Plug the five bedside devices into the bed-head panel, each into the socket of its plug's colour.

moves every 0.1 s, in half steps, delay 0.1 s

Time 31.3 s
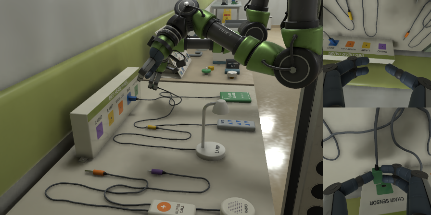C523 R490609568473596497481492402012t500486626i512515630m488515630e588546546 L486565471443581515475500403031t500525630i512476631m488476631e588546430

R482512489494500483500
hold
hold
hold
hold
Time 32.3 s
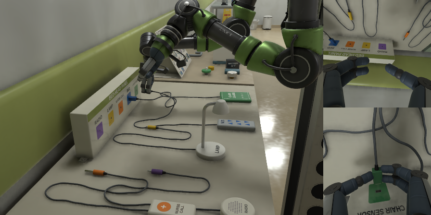C523 R484612566486599492480489403012t500486627i512515630m488515630e573543547 L486565471443581515474500403031t500525630i512476631m488476631e588546430

R475500507
R478498506t500518490i500481488m500481488
R480498505
R478496506
R477498506
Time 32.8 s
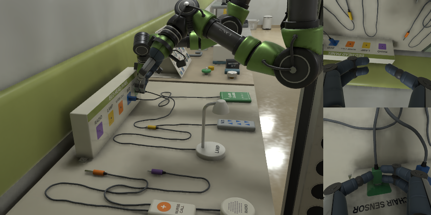C523 R478612568486599490480487403012t500485628i512514630m488514630e567540548 L486565471443581515474500403031t500525630i512476631m488476631e588546430

R473498508
R473498508
Rt500520485i500483491m500483491
R488498503
R495498503
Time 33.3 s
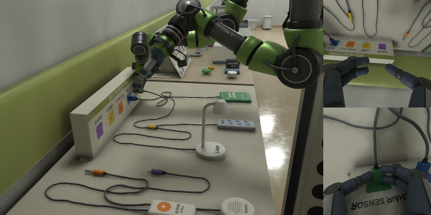C523 R476612568487599490480488403012t500485627i512514629m488514630e563539549 L487565471443581515474500403031t500525630i512476631m488476631e588546430

R500500500
R506500499
hold
hold
hold
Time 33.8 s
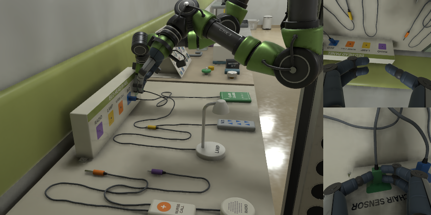C523 R476612568486599490480488403012t500485627i512515630m488515630e565540549 L486565471443581515475500403031t500525630i512476631m488476631e588546430

hold
Rt500511494i500491496m500491496 L508508516
Rt500500499i500499500m500499500 L510522537
Rt500499500i500501500m500501500 L515546561
Rt500498500i500502500m500502500 L518566578
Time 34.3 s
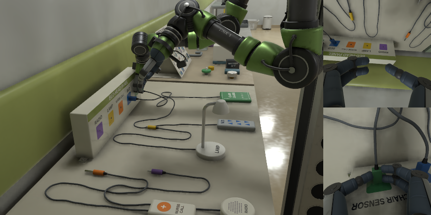C523 R476612568486599490480488403013t500485627i512515630m488515631e565540549 L486566473443581515474500403031t500525630i512476631m488476631e587546430

Rt500497500i500503500m500503500 L521584587
Rt500492501i500508500m500509500 L522594591
Rt500489501i500510500m500510500 L523598588
R504494498t500493501i500507500m500507500 L523602582
R508480498t500497501 L519602575
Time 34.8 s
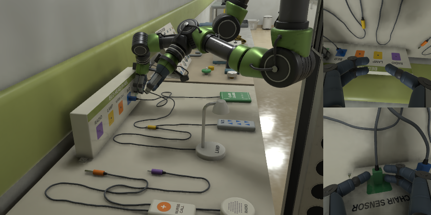C523 R476612568486599490480488403029t500476628i512523630m488523631e566540549 L490584492443581515475500403031t500525630i512476631m488476631e581547434

R516462497501500502500 L517598565
R538442500504500509500 L514582549
R559430504508502518500 L512562530
R581430513514504526500 L509536514
R597438524518504534500
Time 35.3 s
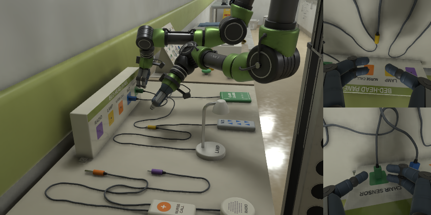C523 R481604568481598493480489403036t500473629i512526630m488526631e575543548 L493604505443581515475500403032t500525630i512476631m488476631e575547441

R606452535519504537500
R610462542519504537500
R605472546518504534500
R598480545515504528500
R576486535513504523500
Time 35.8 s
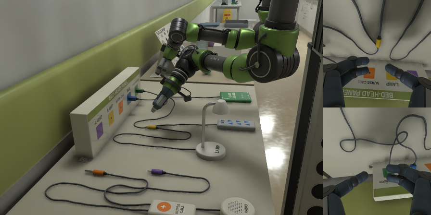C523 R502593576457590506479496402036t500473629i512526630m488526631e608547544 L494606506443581515475500403032t500525630i512476631m488476631e575547442

R553492524510502517500
R527496512
R513498505
hold
hold
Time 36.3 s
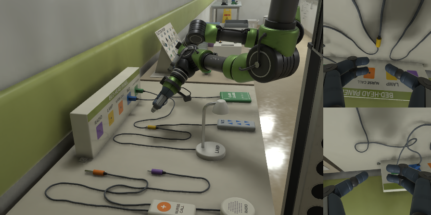C523 R513591582447584512478500402036t500473629i512526630m488526631e623545541 L493606506443581515475500403032t500525630i512476631m488476631e575547442

hold
L500506500499500494500t500495500i500505500m500505500
L500514500499502487500
L497524499495502476500t500495500i500505500m500505500
L497534499494502468500t500494497i500504498m500504498
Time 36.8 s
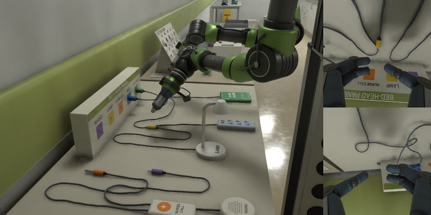C523 R513591582447584512478500402036t500473629i512526630m488526631e623545541 L493607506446583515474501403025t500522630i512479631m488479631e574547443

L496540500491502462500t500499500i500501500m500501500
L496542502492502459500
L496542500492502459500i500500501m500500501
L497542499492502459500
L497544499494502463500
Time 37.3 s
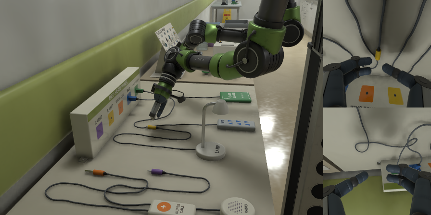C523 R513591582447584512478500402036t500473629i512526630m488526631e623545541 L493616506470595511473503404020t500519629i512482630m488482630e567546451

L500544500496500471500
L499542498496500482500
L502534499
L502522499
hold
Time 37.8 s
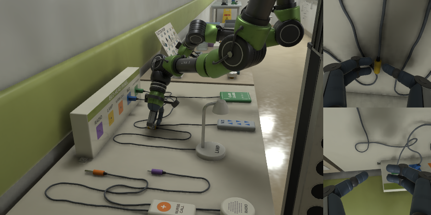C523 R513591582447584512478500402036t500473629i512526630m488526631e623544541 L492626506489599507473504404020t500519629i512482631m488482631e559543458

hold
hold
hold
Lt500496500i500505500m500505500
L499500498
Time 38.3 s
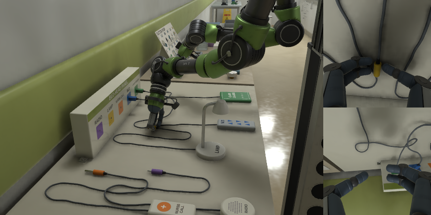C523 R513591582447584512478500402036t500473629i512526630m488526631e623544541 L493627506489599507473504404020t500519629i512482631m488482631e558543459

Lt500496501i500505500m500505500
Lt500496501i500505500m500505500
L500500500t500498501i500505500m500505500
Lt500501500i500500499m500503500
Lt500491494i500507496m500507496
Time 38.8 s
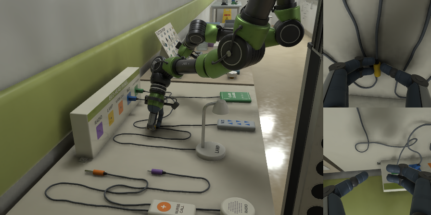C523 R513591582447584512478500402036t500473629i512526630m488526631e623544541 L492627506489599507473504404009t500514630i512488631m488488632e558543459

Lt500482488i500513492m500513492
Lt500477482i500518489m500518488
Lt500479484
hold
Lt500482487
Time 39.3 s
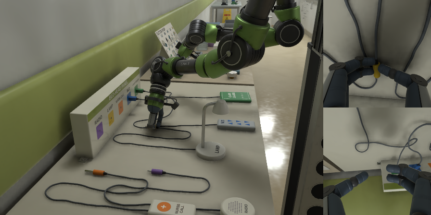C523 R513591582447584512478500402036t500473629i512526630m488526631e623545541 L492627506489599507473504404005t500510626i512488630m488488631e558543459

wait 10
L501490497
L501476497
L497456495503500505500
L493440490503502516500
L481434478505504524500
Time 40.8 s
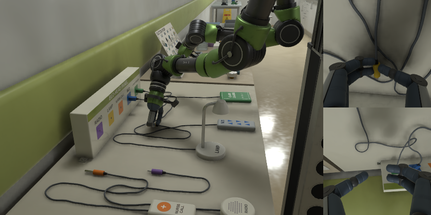C523 R513592582447584512478500402036t500473629i512526630m488526631e623545541 L492624506488599508473504404005t500510626i512488630m488488631e559543457

L463436462505506531500
L442446450504506522500
L425462442499508507500
L418478447495508489500
L425492462492506477500
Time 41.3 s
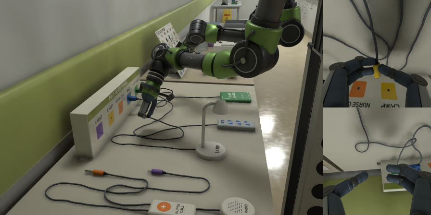C523 R513591582447584512478500402036t500473629i512526630m488526631e623544541 L483611498474596511469502405005t500510626i512488630m488488631e565545450

L443502476493504475500
L461506487493502479500
L480504494496500486500
L492500497
hold
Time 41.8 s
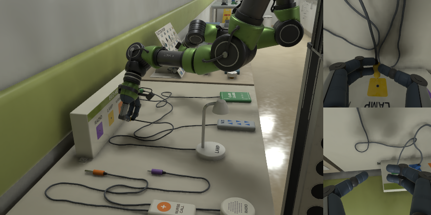C523 R513592582447584512478500402036t500473629i512526630m488526631e623544541 L470611493489599507466503406005t500510626i512488630m488488631e552542456

hold
hold
hold
L484500503498502496500
L470500507499504494500
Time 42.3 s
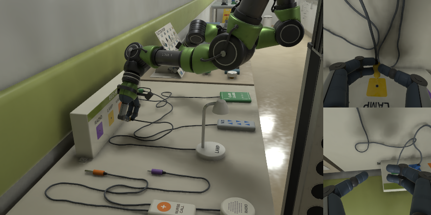C523 R513591582447584512478500402036t500473629i512526630m488526631e623544541 L470611492490599507466503406005t500510626i512488630m488488631e551541456

L462500509498504492500
L467500509
L474500505
L480498505
L480498505
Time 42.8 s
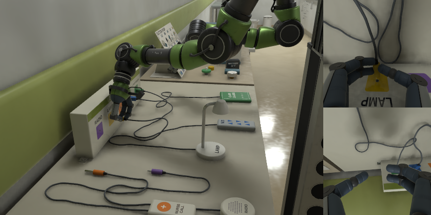C523 R513592582447584512478500402036t500473629i512526630m488526631e623544541 L463612494495600506465504407005t500510626i512488630m488488631e543538460

L477498506
L474498505
L469498505
L472496506
L480498505
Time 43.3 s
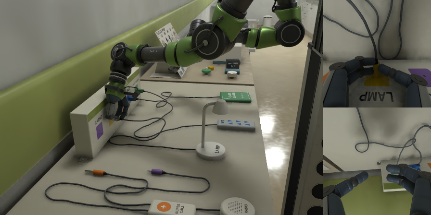C523 R513591582447584512478500402036t500473629i512526630m488526631e623544541 L460612495495600506465504407005t500510626i512488631m488488631e539535463

L486498502
L492498502
L498498501
L504498498
hold
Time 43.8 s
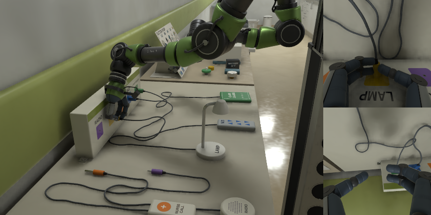C523 R513591582447584512478500402036t500473629i512526630m488526631e623545541 L460612495495600506465504407004t500510626i512488631m488488631e539535462

hold
hold
hold
L502500499t500485490i500516490m500516490
Lt500496497i500505495m500505495
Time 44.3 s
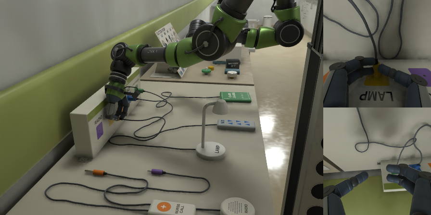C523 R513591582447584512478500402036t500473629i512526630m488526631e623544541 L460612495494600506465504407005t500510626i512488631m488488631e540536462

Lt500510503i500492499m500493499
Lt500515504i500488500m500488500
Lt500516504i500487500m500488500
Lt500510502i500492501m500492501
Lt500503500i500497500m500497500
Lt500499500
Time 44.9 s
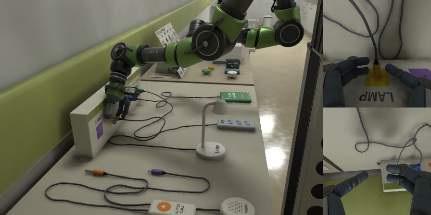C523 R513591582447584512478500402036t500473629i512526630m488526631e623544541 L460612495495600506465504407033t500526630i512476630m488476630e540536462

L505488497i500501500
L511472495
L526454484502498504500
L541440465502496510500
L557440443503494516500
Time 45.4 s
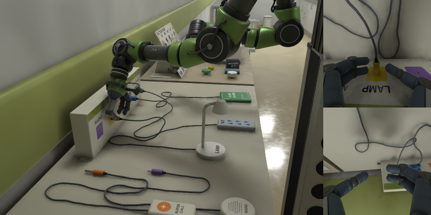C523 R513592582447584512478500402036t500473629i512526630m488526631e623544541 L463607494493600506465504406032t500525630i512476630m488476631e543537460

L566448419506494522500
L570460404504494522500
L570470393504492522500
L566480390504492522500
L565488388506492522500
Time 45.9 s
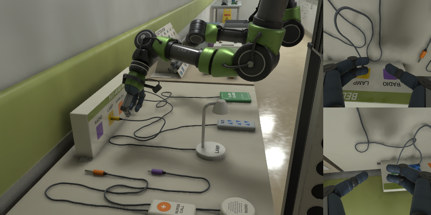C523 R513591582447584512478500402036t500473629i512526630m488526631e623544541 L476597475478597509469502405032t500525630i512476630m488476631e565546445

L564496391505494520500
L563500389503494521500
L563506389502494519500
L562514390503494516500
L557524394502494514500
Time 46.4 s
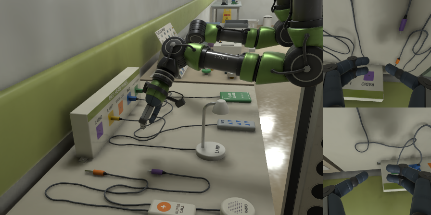C523 R513591582447584512478500402036t500473629i512526630m488526631e623545541 L489597452463592511474501404032t500525630i512476630m488476631e592546431

R502500499 L552536403501496513500
L542542423501496511500
L531542448500496509500
L518532472501498506500
L509518487
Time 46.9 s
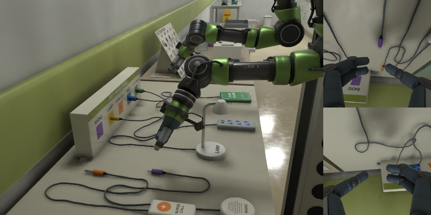C523 R513591582447584512478500402036t500473629i512526630m488526631e623545541 L498605434455589511477500403032t500525630i512476630m488476631e611541432

hold
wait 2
L500500500
hold
L500504500499500498500
L500514500498500492500
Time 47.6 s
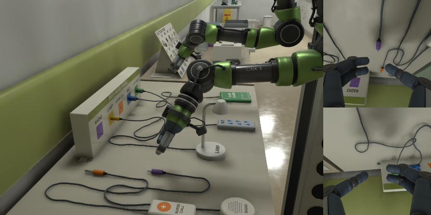C523 R513591582447584512478500402036t500473629i512526630m488526631e623545541 L499606433455588511477500403032t500525630i512476630m488476631e612540433

L497528499499500483500
L497540499496500473500
L496550500495502465500
L496554500495502460500
L496556500496502462500
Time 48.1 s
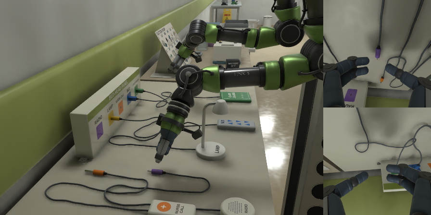C523 R513591582447584512478500402036t500473629i512526630m488526631e623545541 L499614433470595509476502403032t500525630i512476630m488476631e605543434

L497558499496502467500
L500552500498500477500
L500544500499500487500
L502530499
hold
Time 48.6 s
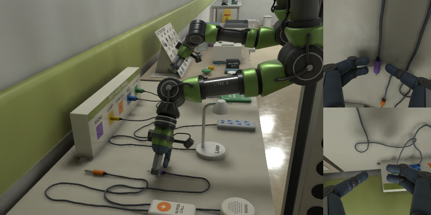C523 R513592582447584512478500402036t500473629i512526630m488526631e623545541 L498626433489599507476505403032t500525630i512476630m488476631e592546436

hold
hold
Lt500496500i500504500m500504500
Lt500495500i500505500m500505500
Lm500505500
Lt500495500i500505500m500505500
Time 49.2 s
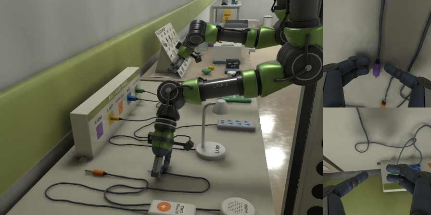C523 R513592582447584512478500402036t500473629i512526630m488526631e623545541 L498627433489599507476504403026t500522629i512479630m488478631e591546436

Lt500495500i500505500m500505500
Li500505500m500505500
Lt500496500i500505500m500505500
Lt500496500i500505500m500505500
Lt500496500i500505500m500505500
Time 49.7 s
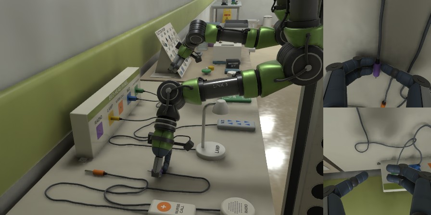C523 R513592582447584512478500402036t500473629i512526630m488526631e623545541 L498627433489599507476505403013t500515629i512486630m488485631e591546436

Lt500499500i500500499m500501500
Lt500492494i500506496m500506496
Lt500484488i500512493m500512492
L502496499t500479483i500517490m500517489
L500478500t500482486
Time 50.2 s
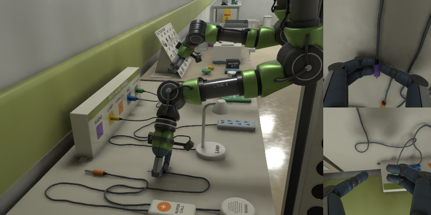C523 R513592582447584512478500402036t500473629i512526630m488526631e623545541 L498627433489599507476505403007t500512627i512488630m488488630e591546436

L501456502500500504500t500483488
L496436511504500518500
L490426520508502532500
L478428532510504540500
L466436546509504544500
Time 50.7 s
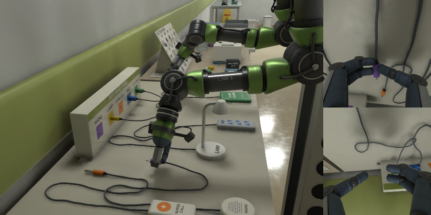C523 R513592582447584512478500402036t500473629i512526630m488526631e623545541 L497618435481598509476504403005t500509625i512488630m488487630e596545435

L450448567508506541500
L431460585504508533500
L417472596500508515500
L411486598497508497500
L412500591493508479500
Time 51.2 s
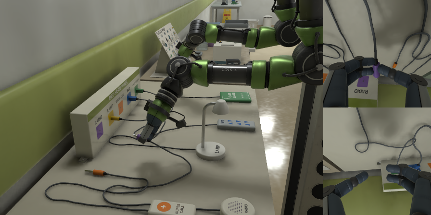C523 R513591582447584512478500402036t500473629i512526630m488526631e623545541 L485607449457589514470501404005t500509625i512488630m488487630e595545432

L419510582490506465500
L429516566490506459500
L443520548490504459500
L460520532491502467500
L473516519495502474500
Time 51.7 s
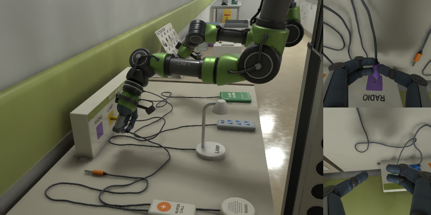C523 R513592582447584512478500402036t500473629i512526630m488526631e623545541 L468609466479597510466502406005t500509625i512488630m488487630e565546443

L486508509
L495502503499500494500
hold
hold
hold
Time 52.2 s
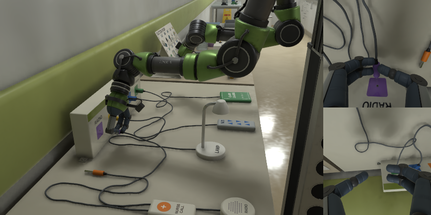C523 R513592582447584512478500402036t500473629i512526630m488526631e623544541 L464612468490599507466503406005t500509625i512488630m488487630e554544447

hold
L487500501499500498500
L473500504498500496500
L468498506
L472498506
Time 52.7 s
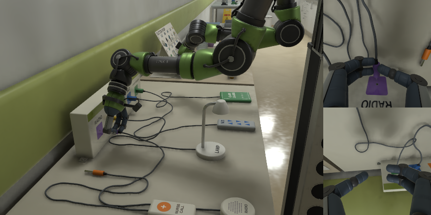C523 R513592582447584512478500402036t500473629i512526630m488526631e623544541 L461612469491599506466503406005t500509625i512488630m488487630e552543448

L478498506
L480498505
L478498504
L476498505
L470498507
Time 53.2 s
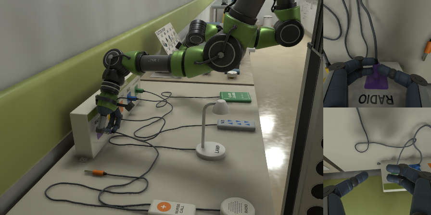C523 R513591582447584512478500402036t500473629i512526630m488526631e623544541 L456612470492600506466503406005t500509625i512488630m488487630e546541451

L470498507
L472496506
hold
L488498503
L496498500
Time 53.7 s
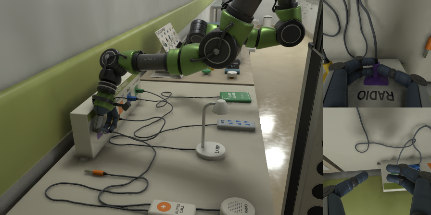C523 R513591582447584512478500402036t500473629i512526630m488526631e623544541 L454612470492600506466503406004t500509625i512488630m488487630e542539452

L502498499
L506498499
L506498499
hold
hold
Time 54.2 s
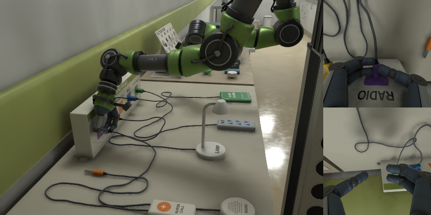C523 R512592582447584512478500402036t500473629i512526630m488526631e623545541 L454612470492599506466503406004t500509625i512488630m488487630e544540451

hold
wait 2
Lt500491494i500511493m500511493
Lt500504501i500498498m500499498
Lt500514504i500489500m500490500
Lt500516504i500488500m500488500
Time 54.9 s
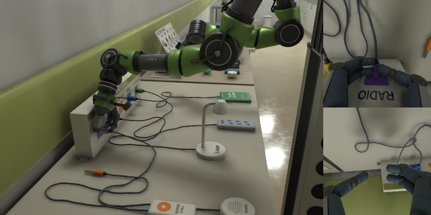C523 R513592582447584512478500402036t500473629i512526630m488526631e623544541 L454612470492599506466503406006t500510625i512487630m488487630e544540451

L504500498t500515504i500489501
Lt500506502i500495501m500495501
Lt500501500i500499500
L502496499
L507484497
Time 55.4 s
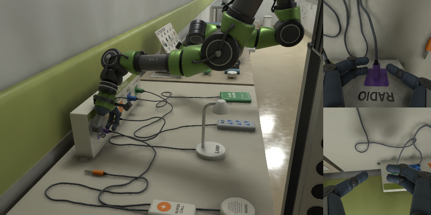C523 R513592582447584512478500402036t500473629i512526630m488526631e623544541 L455612470492599506466503406034t500527630i512475631m488476631e544540451

L513466494501500502500t500499500m500501500
L522448481502498510500
L527438468505496520500
L525442449507494530500
L518456434510494535500
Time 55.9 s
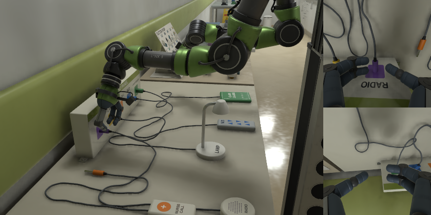C523 R513592582447584512478500402036t500473629i512526630m488526631e623544541 L457604468487599507467503406032t500525629i512476631m488476631e551543448

L509474423510494537500
L499488417511494539500
L493500409510494540500
L489510404510494540500
L489522404508494536500
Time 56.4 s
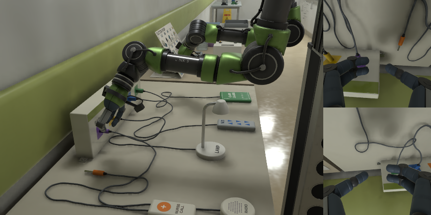C523 R513592582447584512478500402036t500473629i512526630m488526631e623544541 L458599452460591513471501404032t500525629i512476631m488476631e569547440

L488532411507494530500
L491536434504496522500
L494534459503496516500
L498524481
hold
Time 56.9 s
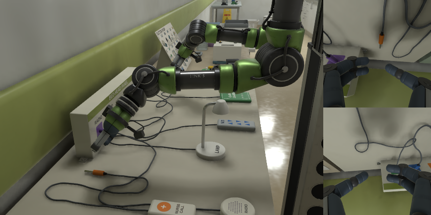C523 R513592582447584512478500402036t500473629i512526630m488526631e623545541 L455605435442580516474500403032t500525629i512476631m488476631e577547438

L502502499
hold
hold
L502506499499500494500
L502514499498500486500
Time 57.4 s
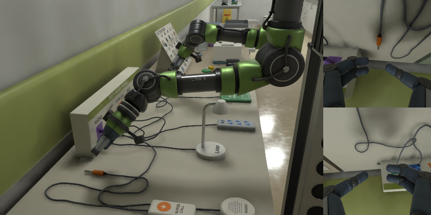C523 R513592582447584512478500402036t500473629i512526630m488526631e623544541 L455606434441579516475500403032t500525629i512476631m488476631e577547438

L499526498495500476500
L500534500493500466500
L498538501492500459500
L500538500493500457500
L499540498492500455500
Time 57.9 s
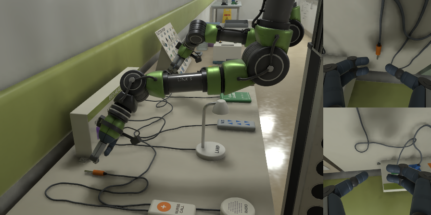C523 R513592582447584512478500402036t500473629i512526630m488526631e623545541 L455613434459590512475502403032t500525629i512476631m488476631e568547438

L499540498493500457500
L500542500493500461500
L500544500495500469500
L502542499495500480500
L502536499498500490500
